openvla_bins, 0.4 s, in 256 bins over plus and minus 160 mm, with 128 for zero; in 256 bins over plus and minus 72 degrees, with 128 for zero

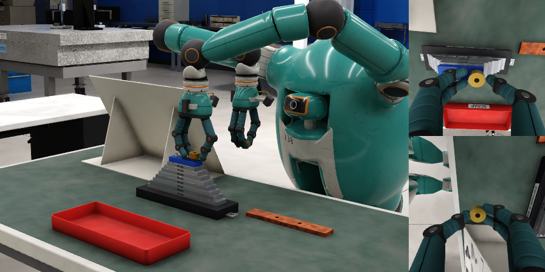R 110 13 1692, 0 98 22, -61 17 -78, 19, tips 0 -18 146, 12 17 147, -12 17 147. L -23 39 1523, -2 98 21, 76 15 -63, 32, tips 0 25 145, 12 -24 147, -12 -24 146. Base. Camera 499, 1 -98 -21

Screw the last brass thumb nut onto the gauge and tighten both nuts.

128 128 128 128 128 128 9 128 126 129 128 130 129 128 129 128 128 128 128 128 128 128 50 128 125 128 128 131 128 128 131 128 128 128 128
